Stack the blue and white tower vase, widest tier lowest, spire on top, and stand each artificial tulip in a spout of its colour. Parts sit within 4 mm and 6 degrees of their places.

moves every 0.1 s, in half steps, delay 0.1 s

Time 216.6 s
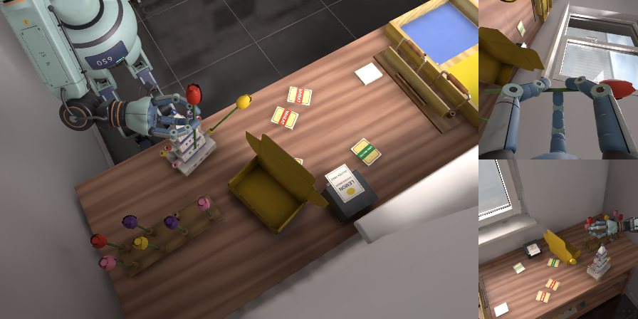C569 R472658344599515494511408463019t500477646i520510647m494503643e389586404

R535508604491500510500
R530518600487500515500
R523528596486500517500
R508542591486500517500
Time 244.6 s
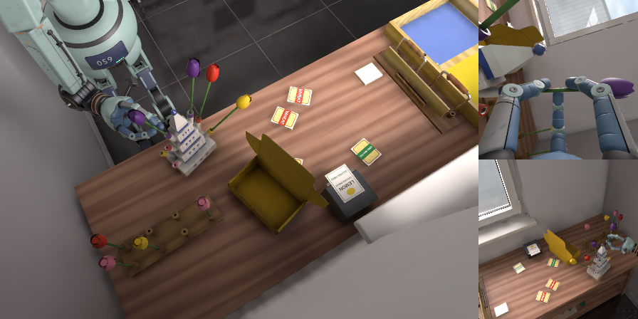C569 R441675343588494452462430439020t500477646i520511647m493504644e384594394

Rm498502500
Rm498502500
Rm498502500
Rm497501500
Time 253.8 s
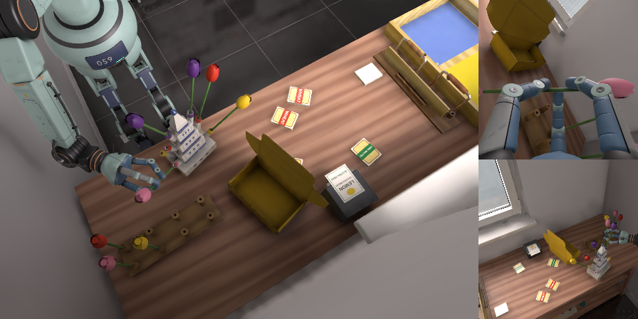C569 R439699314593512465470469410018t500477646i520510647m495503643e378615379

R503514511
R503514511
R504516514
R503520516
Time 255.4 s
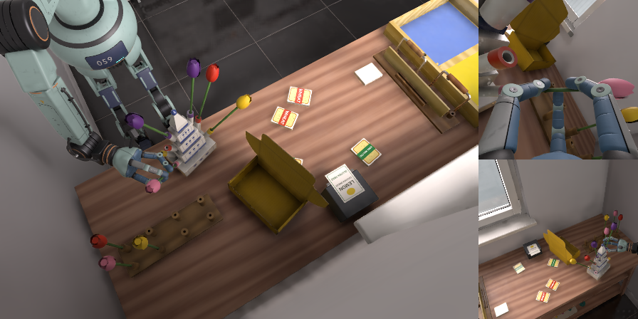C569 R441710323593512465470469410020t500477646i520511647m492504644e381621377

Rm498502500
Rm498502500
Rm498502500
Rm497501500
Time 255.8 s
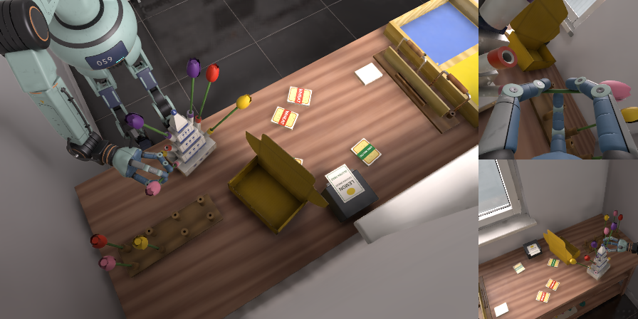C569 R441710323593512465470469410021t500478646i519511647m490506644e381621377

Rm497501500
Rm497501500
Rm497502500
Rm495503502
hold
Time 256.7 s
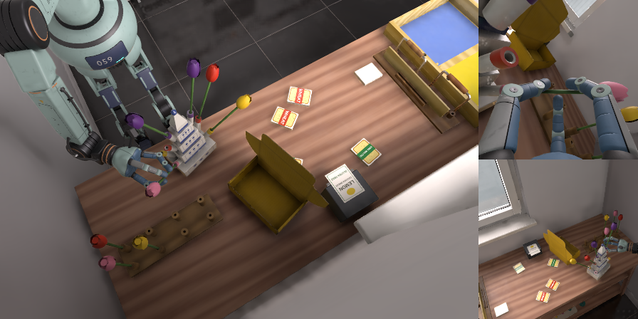C569 R440709324593512465470469410027t500478646i519511647m483510646e380620377

R436490517496504501500
R429496500487510506500
R433502480482516511500
R442506464479520514500
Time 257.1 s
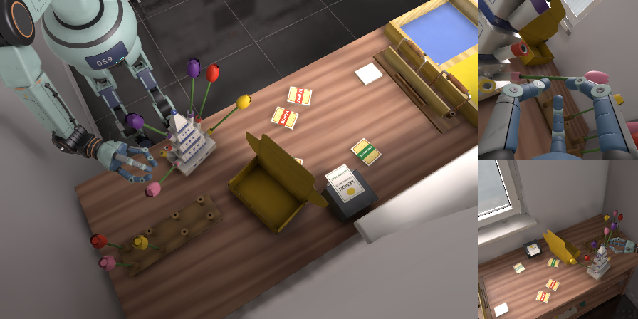C569 R426708326590513459466462414027t500478646i519511647m482510646e372617377

R453510457476520515500
R457512452474522515500
R457512450474524515500
R457510452474524515500
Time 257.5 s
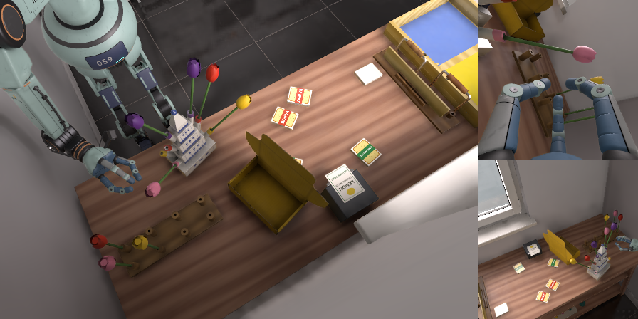C569 R416710316581513443459444428027t500478646i519511647m482510646e369619376

R457510452474524515500
R457512452474522515500
R459512453476522515500
R462510450477524513500
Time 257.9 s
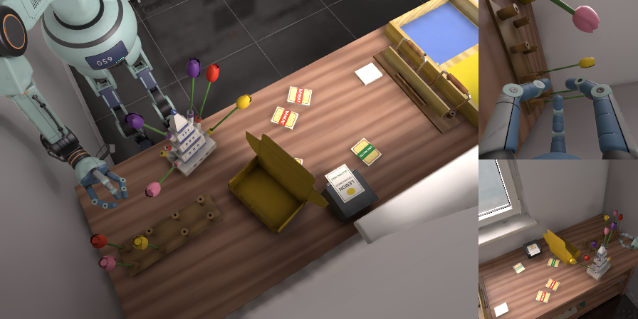C569 R407712306571510430456428446027t500478646i519511647m482510646e367623375

R466510445475524513500
R481510437479520512500
R496508434484516510500
R509504448490510505500
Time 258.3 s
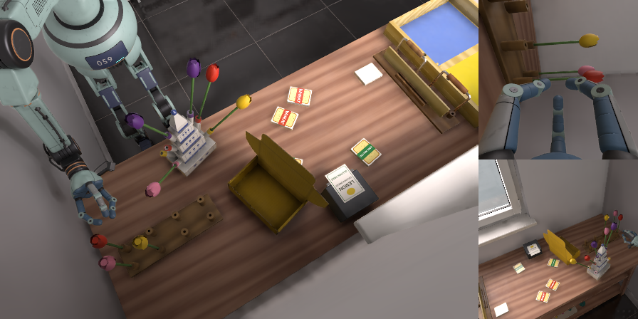C569 R400715291557502418457415468027t500478646i519511647m482510646e368632372

R512502468
R507500485
R503500497
hold
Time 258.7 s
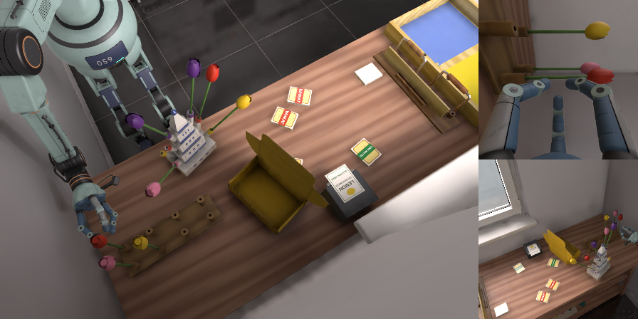C569 R401715285555501416458414472027t500478646i519511647m482510646e370634372

hold
R507500492
R514500482
R524500472
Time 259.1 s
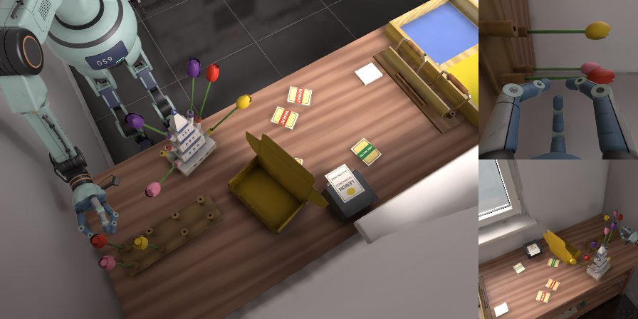C569 R402715284555501416458414472027t500478646i519511647m482510646e371635372

R527500463499500502500
R521500467
R514498477
R506500487
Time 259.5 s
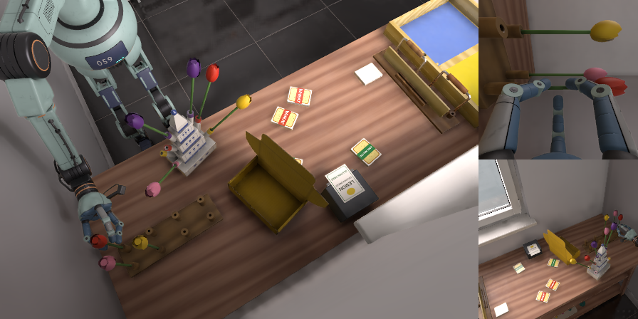C569 R407715277555501416458413472027t500478646i519511647m482510646e373638371

hold
R500500500
hold
hold
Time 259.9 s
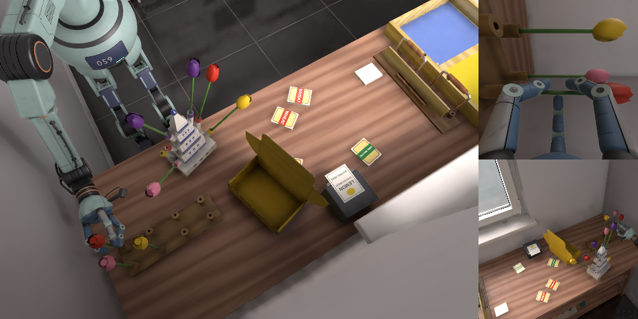C569 R408715276555501416458413472027t500478646i519511647m482510646e373639371

hold
Rm503499500
hold
Rm503498500
Rm503498500
Rm503498499
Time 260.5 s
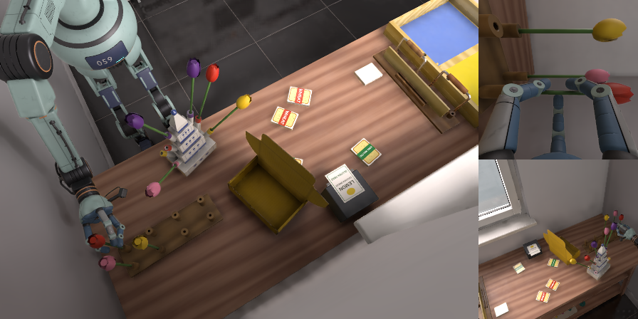C569 R408715276555501416458413472025t500478646i519511647m485509646e373638371

Rm504498499
Rm504498499
Rm504498499
Rm504498499
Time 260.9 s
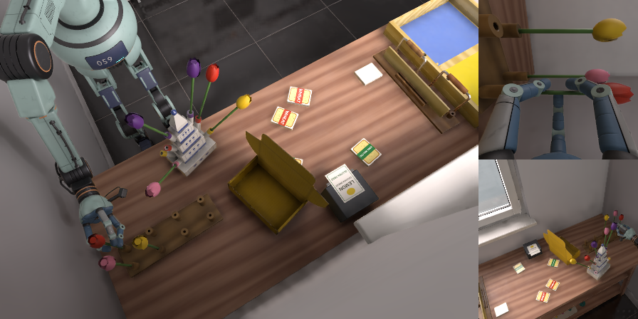C569 R408715276555501416458413472022t500478646i519511647m489506645e373638371

Rm504497499
Rm504497499
Rm504497498
Rm505497497
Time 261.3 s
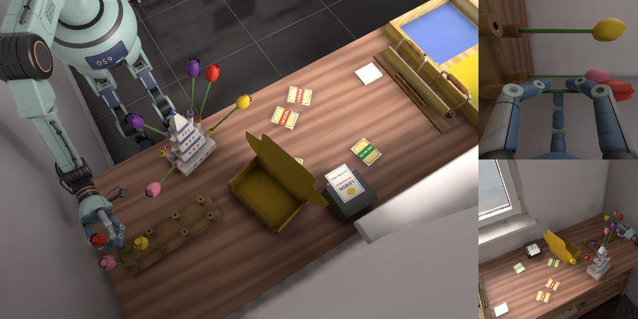C569 R408715276555501416458413472020t500478646i519511647m492505645e373639371

hold
R500492500
R500482500
R500466500
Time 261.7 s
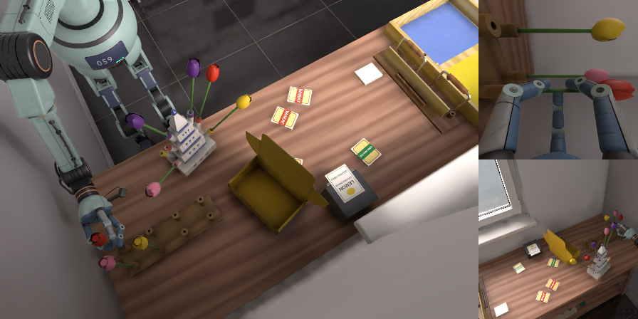C569 R408714276555501416458413472019t500478646i520511647m493504644e373638371

R500452500
R500444500
R500446500
R500460500
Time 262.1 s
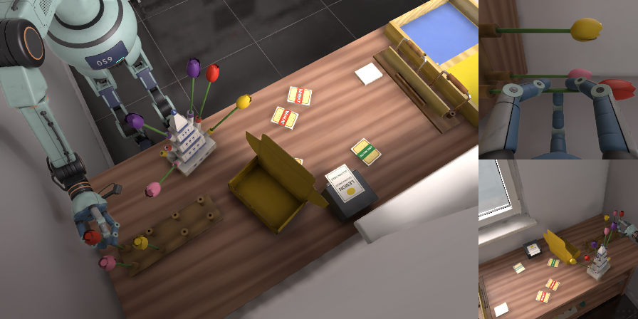C569 R408704276555501416458413472019t500477646i520510647m494503644e373630373

R500476500
hold
hold
R500500500
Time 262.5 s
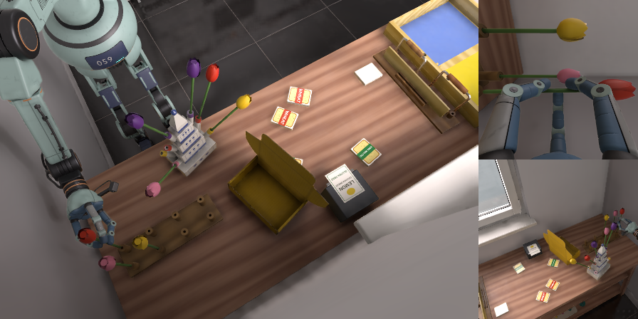C569 R408699276555501416458413472019t500477646i520510647m494503644e373625375

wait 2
R503496509501498498500
R508490521504496495500
R516480541507494492500
R525470559510490489500
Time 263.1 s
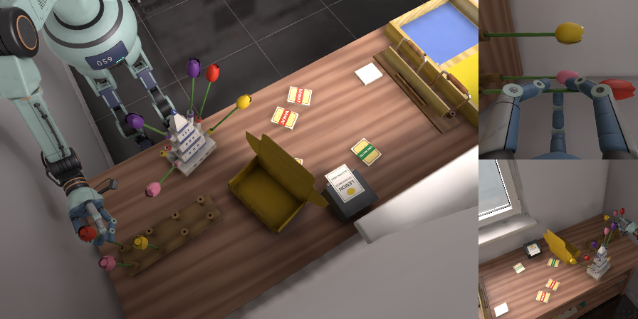C569 R408698278556501417457415470019t500477646i520510647m494503644e373623375

R531462573513486485500
R532460582514484482500
R531458584514484482500
R533458585514484482500
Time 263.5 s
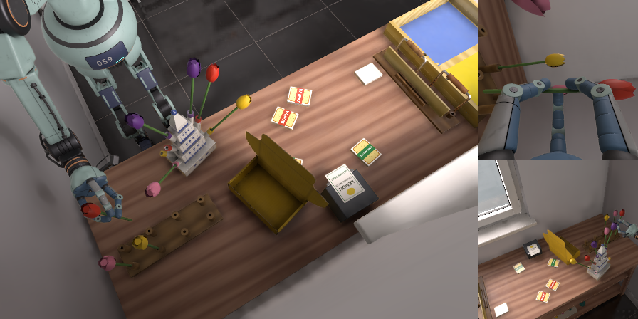C569 R415689296564502423451424457019t500477646i520510647m494503644e375608382

R533458585514484482500
R535458585514484482500
R536460583512484483500
R534462583512484483500
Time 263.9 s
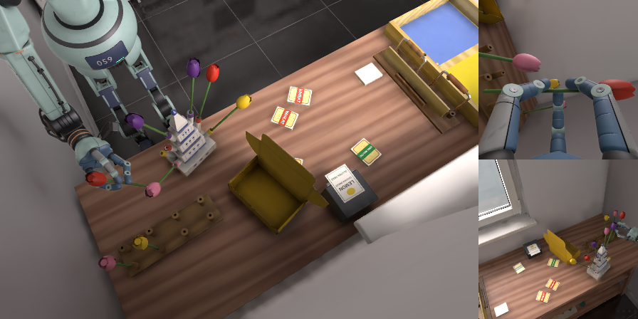C569 R422681312571501430447435446019t500477646i520510647m494503644e377599388

R532476576511486485500
R531494567511488487500
R524508544507492492500
R514514521
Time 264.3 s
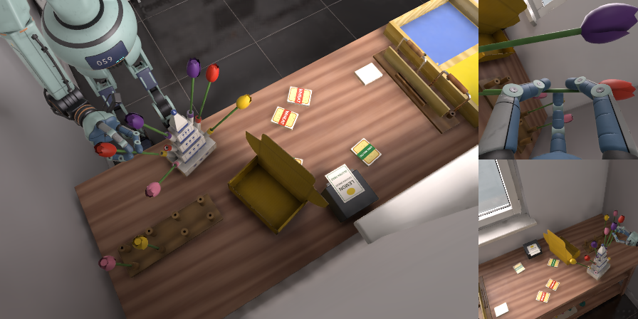C569 R429676329577499437446446435019t500477646i520510647m494503644e380593393

R506512508
R501504503
hold
hold
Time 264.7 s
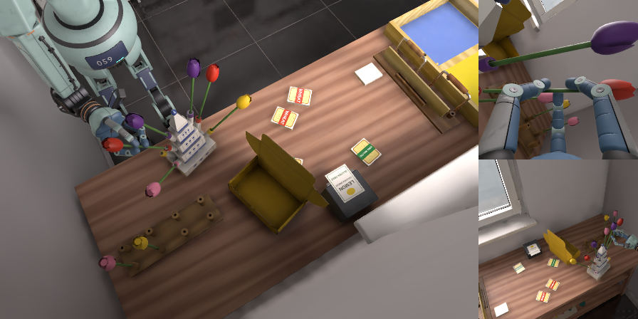C569 R431678332578498438446448434019t500477646i520510647m494503644e381595392

R501506503
R504512506
R506516506
R506516506
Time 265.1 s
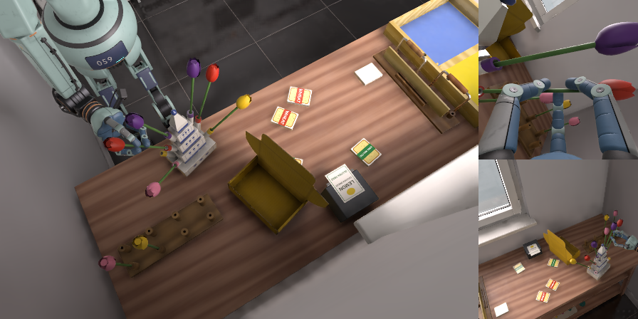C569 R432680333578498438446448434019t500477646i520510647m494503644e381596392

R506520508
R508524509
R510528509
R511530512
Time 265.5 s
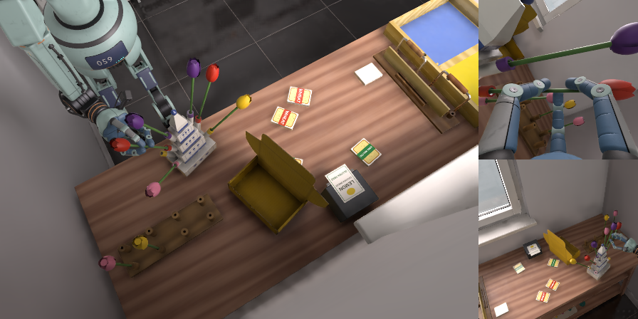C569 R433684334578498438446448434019t500477646i520510647m494503644e383599389

R511528512
R510524509
R506518506
R503512503
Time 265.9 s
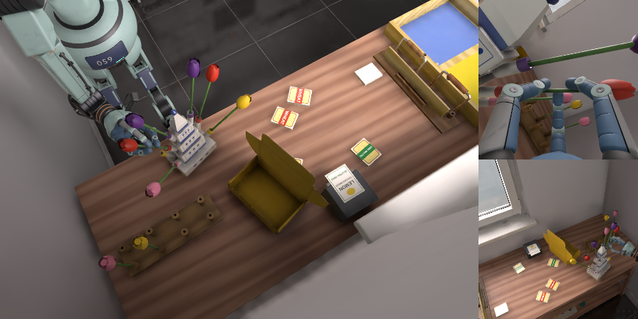C569 R435690337578498438446448434019t500477646i520510647m494503644e386605386

hold
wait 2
Rm497501500
hold
Rm497502500
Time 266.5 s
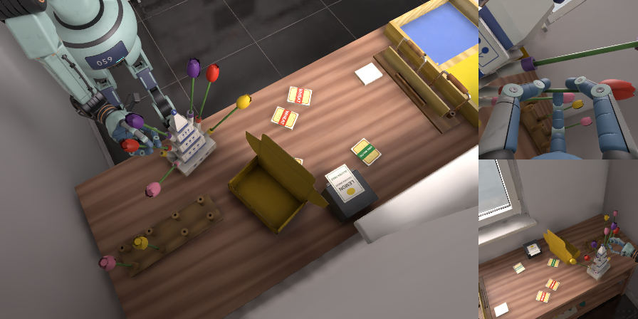C569 R435691337578498438446448434019t500477646i520510647m493504644e386606386

Rm498502500
Rm498502500
Rm498502500
Rm497501500
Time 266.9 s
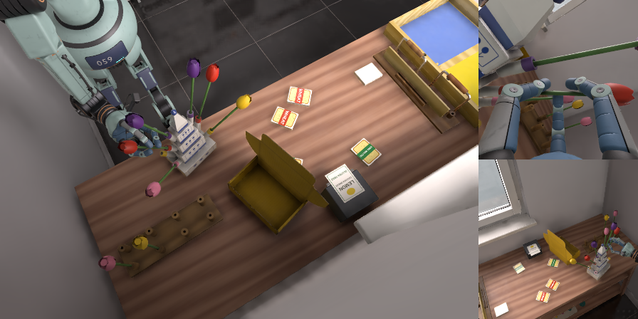C569 R435691337578498438446448434021t500478646i519511647m490506644e386606386

Rm497502500
Rm495503502
Rm495503502
Rm495503502
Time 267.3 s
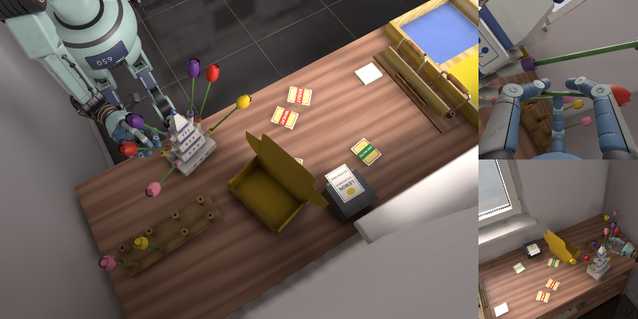C569 R435691337578498438446448434024t500478646i519511647m487508644e386606386

hold
R499500502m498501501
R494498511
R484496522
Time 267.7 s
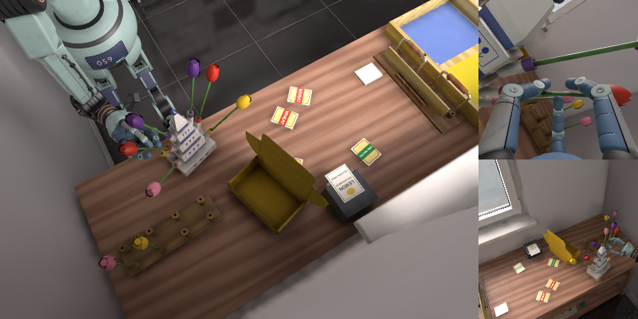C569 R435691337578498438446448434027t500478646i519511647m482510646e386606386

R467498531
R455504529497500501500
R456514498492500504500
R468524464489498507500
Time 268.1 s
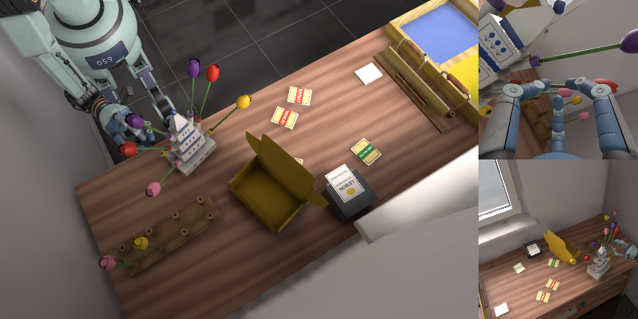C569 R429691343578498438446447434028t500478646i519511647m482510646e383605385

R481532431486498512500
R490536408485500514500
R495536399484500516500
R496538398482500515500
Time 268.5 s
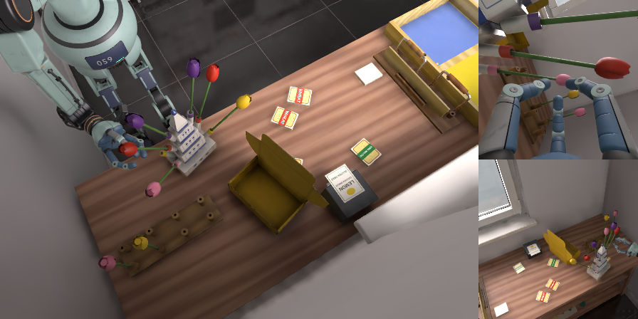C569 R424698326579498439453435441028t500478646i519511647m482510646e376615379

R496538398482500515500
R496538396482500515500
R498538396484500516500
R498538398484502516500
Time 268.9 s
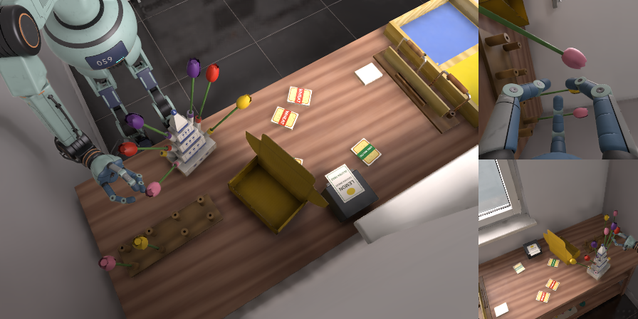C569 R423707304580498440461423450028t500478646i519511647m482510646e374629373

R501532406485502514500
R507528416488502511500
R510520438491502508500
R511512461
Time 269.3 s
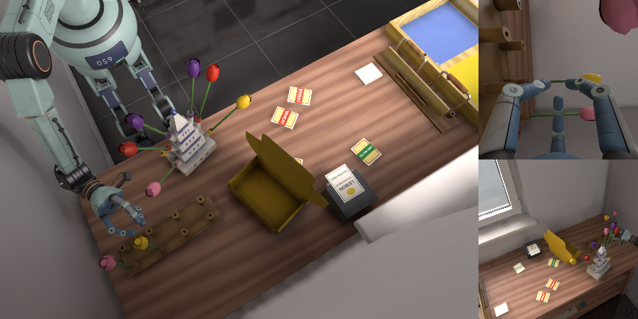C569 R424713287580499440468415458028t500478646i519511647m482510646e373640371

R508504484499502502500
R504500495
hold
R500500500500500500500
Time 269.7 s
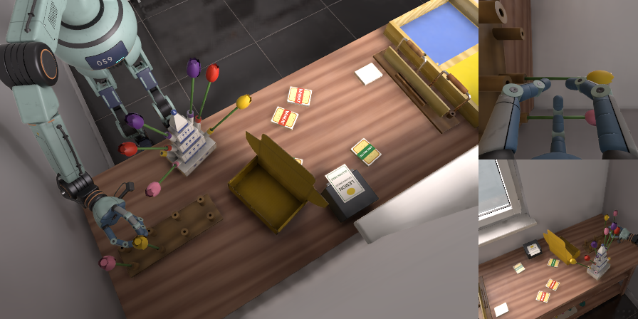C569 R425715281580500440469414460028t500478646i519511647m482510646e373644370

R503500499
R510500495
R519500487
R530502478
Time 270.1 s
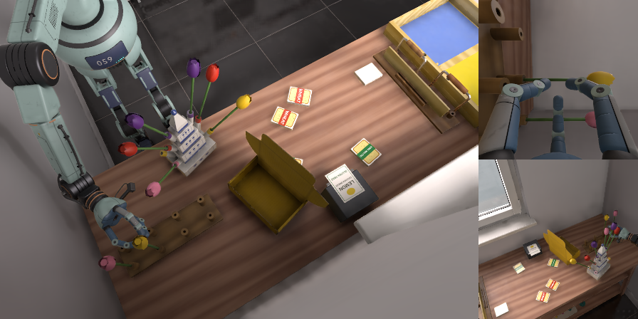C569 R427715280580500440469414460028t500478646i519511647m482510646e375645370

R537500472
R531500475
R521500482
R509500490
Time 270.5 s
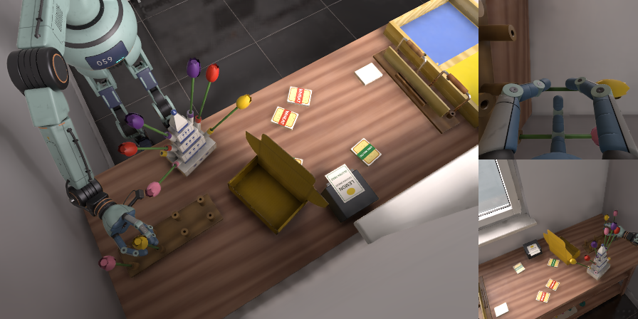C569 R433715275580500440470414460028t500478646i519511647m482510646e377649370

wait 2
Rm503499501
Rm503498500
Rm503498500
Rm504497499
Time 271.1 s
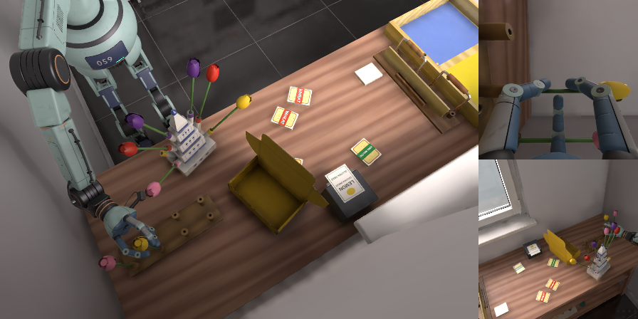C569 R434715274580500440469414460026t500478646i519511647m484509647e378650371

Rm504498499
Rm504498499
Rm505498499
Rm504498499
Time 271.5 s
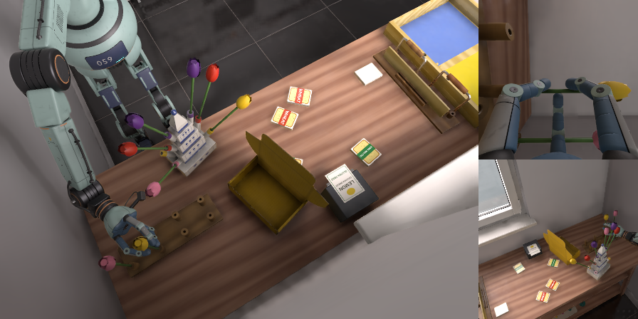C569 R434715274580500440469414460023t500478646i519511647m488507646e378650371

Rm504497498
Rm505497498
hold
Rm504498498
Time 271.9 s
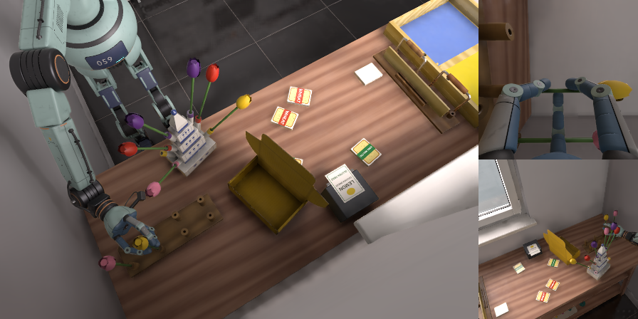C569 R434715274580500440469414460020t500478646i519511647m492505645e378650371

R500498500m505497498
R500492500m505497497
R500484500m506497497
R500468500
